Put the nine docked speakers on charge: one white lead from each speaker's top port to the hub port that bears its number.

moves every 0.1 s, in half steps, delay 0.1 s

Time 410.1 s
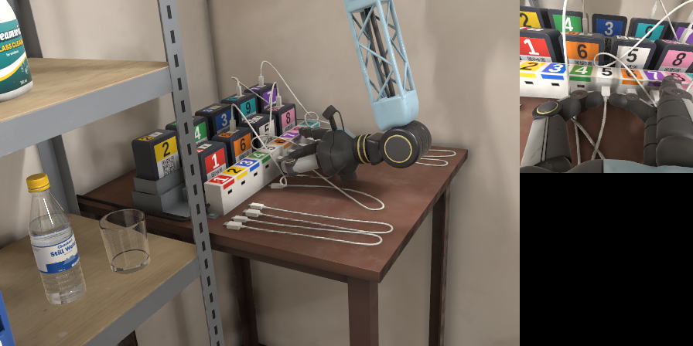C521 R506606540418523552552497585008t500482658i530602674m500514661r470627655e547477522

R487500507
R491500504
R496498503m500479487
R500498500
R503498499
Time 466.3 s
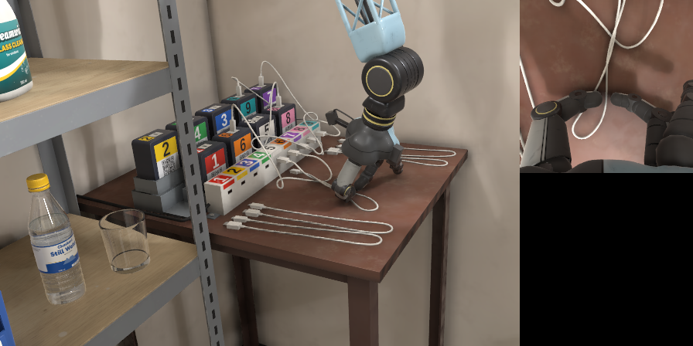C521 R538615510477592531566491574012t500481658i530625657m500517660r470625657e527441505

Rm500495500
Rm500495500
Rt500503501m500495500
Rt500503501m500495500
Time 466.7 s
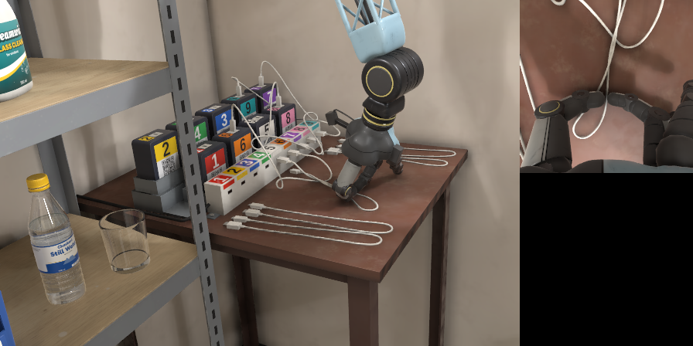C521 R538615510477592531566491574001t500486658i530625657m500510660r470625657e527441505

Rt500504500m500495500
Rt500504500m500495500
R502496501t500505500m500495500
R503486499
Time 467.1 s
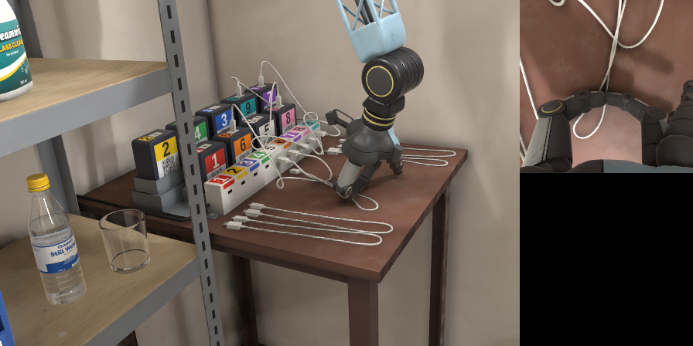C521 R538615510477592531566491574000t500488658i530625657m500507661r470625657e527441505

R507476495t500505499
R515470487t500506499
R526470479t500503497m500494496
R532472476t500506496i500495504m500488493r500496503
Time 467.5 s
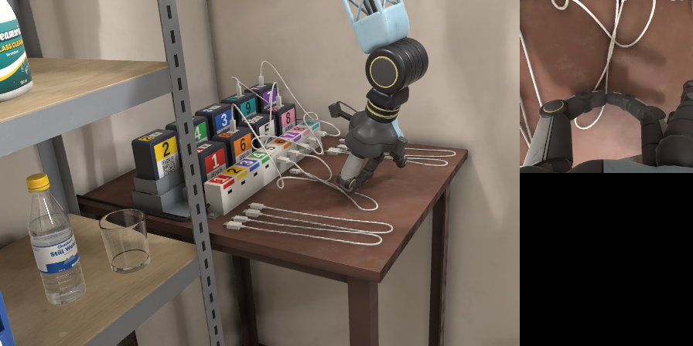C521 R541610508477592531566491574000t500490660i530625657m500508663r470625657e528436505

R536474473t500501498i500495505m500498497r500496504
R536476473t500503498i500497503m500496497e504490502
R529478477m500496496e501494498
R522482482t500505497i500493505m500493495r500492506e502492501
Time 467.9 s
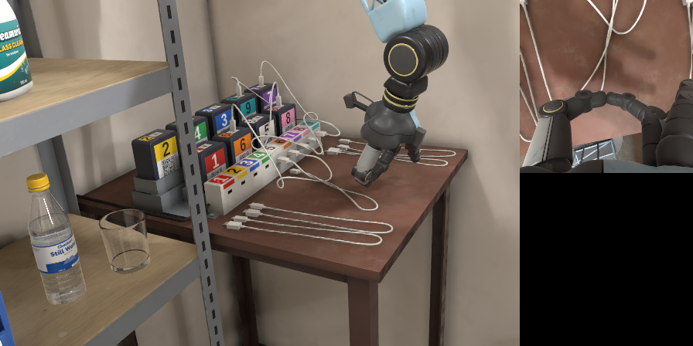C521 R547605503477592531566491574000t500489659i530621660m500508662r470622660e529434505

R514490489t500503498m500496497r500493505e502498501
Rt500502498i500499501r500496503e500500500
Ri500505496m500497497r500497502
hold
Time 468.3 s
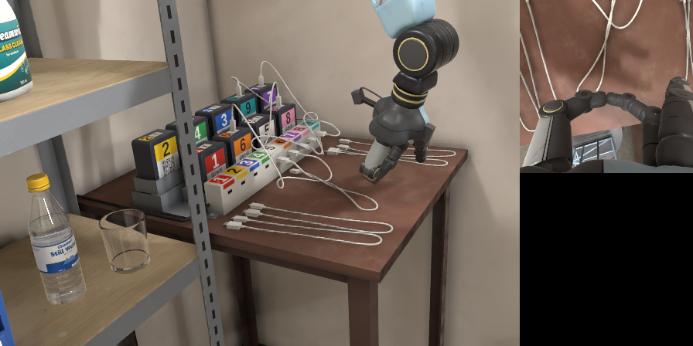C521 R550604501477592531566491574000t500490658i530612667m500509661r470615665e529434505

Ri500504497r500497502
Rr500497502
Rt500501499i500502498
hold
Rr500499501
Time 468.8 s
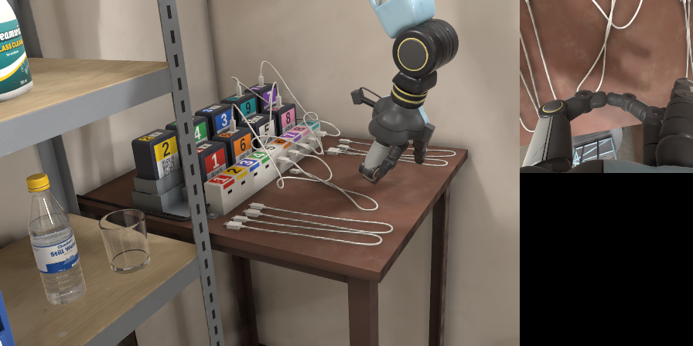C521 R550604501477592531566491574000t500490658i530616664m500509661r470612667e529433505

R495504502500506500500t500500499i500502499m500498498r500501500
R486516506500516500500t500495499i500504497m500503499r500506496
R483518507500518500500t500490500i500507494m500509500r500511491
R489512504t500489500i500507494m500511500r500510492
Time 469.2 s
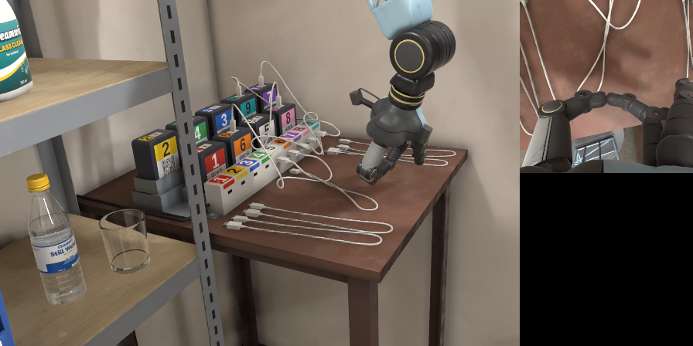C521 R548605502479592533571491570000t500487657i530619662m500510660r470615665e528435505

R489512504500510500500t500492501m500508501r500508493
R482524509500520500500t500497500
R477534511500522500500
R480536508m500499500r500504497
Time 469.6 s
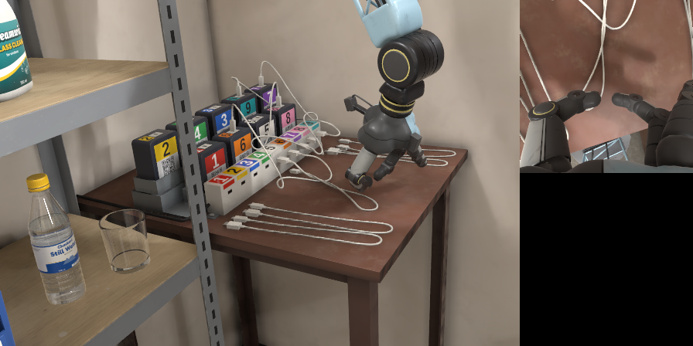C521 R545609504483592535578491562017t500479657i530625657m500519660r470622660e526438504

R491530504500504500500
R499524502r500504496e491522496
R500514500t500501501r500501499e495514497
hold
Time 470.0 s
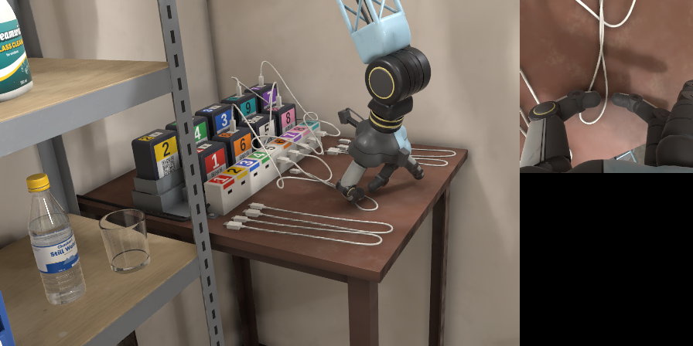C521 R543615505484592535580491559016t500479657i530625657m500518660r470625656e525442503

R501502498
Rt500501500
hold
hold
